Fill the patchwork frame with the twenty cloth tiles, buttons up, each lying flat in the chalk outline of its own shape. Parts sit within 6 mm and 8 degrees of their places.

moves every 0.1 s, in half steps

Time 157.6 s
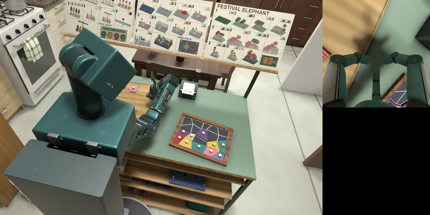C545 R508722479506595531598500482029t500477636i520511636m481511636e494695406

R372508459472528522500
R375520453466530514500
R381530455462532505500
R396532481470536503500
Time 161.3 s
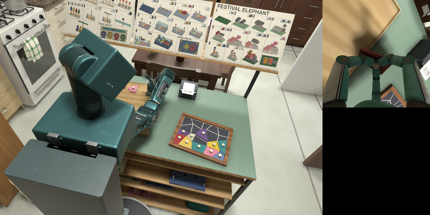C545 R512722490513592538597481513011t500487635i512507635m487507636e494686413

R621496519509440447500
R615498503501434445500
R605498490493430445500
R596500476486428447500
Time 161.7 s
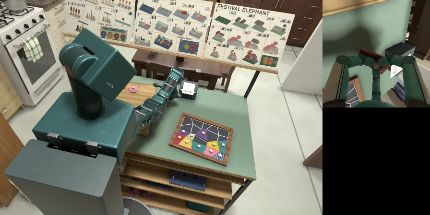C545 R536721491525585547568450554011t500487635i512507635m487507636e501676416

R590500466479426450500
R585500453474424453500
R578500443470424456500
R570500432465428459500
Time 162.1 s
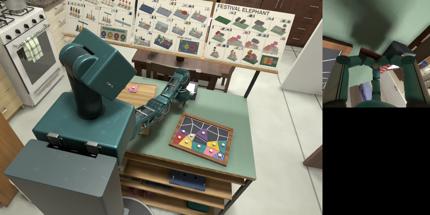C545 R552721481526585546513450586011t500487635i512507635m487507636e505675415

R564500421460430462500
R557502407454432468500
R551504393451436474500
R537506379450442484500
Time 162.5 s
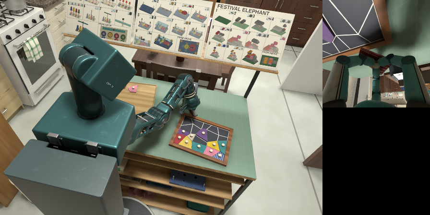C545 R564722460524592530462480590011t500487635i512507635m487507636e506683409

R526508368450446494500
R512512363453446505500
R504516365459448515500
R503524375468446521500
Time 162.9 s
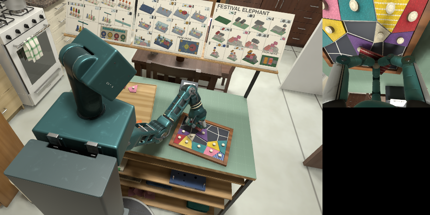C545 R566724436513599510434501575011t500487635i512507635m487507636e507694398

R509528395476446523500
R524528426484448517500
R534526455492454506500
R526524477498470501500
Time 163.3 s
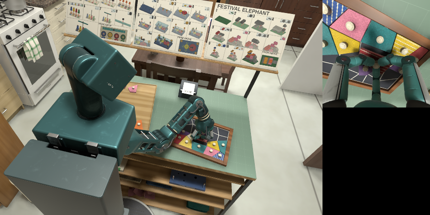C545 R571730418500600500410500544011t500487635i512507635m487507636e509700388

R510520492
R502512500t500511493i485492487m516490487
Rt500508495i488493490m513492491
Rm513492491
R500500500m513492491
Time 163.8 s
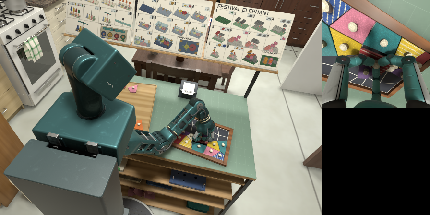C545 R571732418500600500409500542011t500487635i511507635m487507636e509701386

Rm513491490
Rm513491490
Rm513491490
Rm513491490
Rm513491490
Rm513491490
Rm513491490
R498506500m512491490
R499514498m512491490
R499518498498500500500m512491490
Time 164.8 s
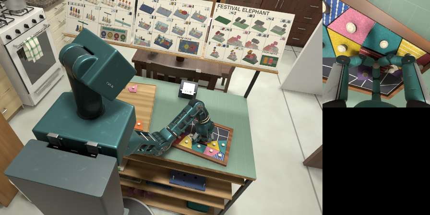C545 R571734418500600500409500542011t500487635i511507635m487507636e509702386

R500516500m512491491
R500514502m512491491
R500512500t500506496i490495492m510493493
R500508500t500502499i496498498m504497498
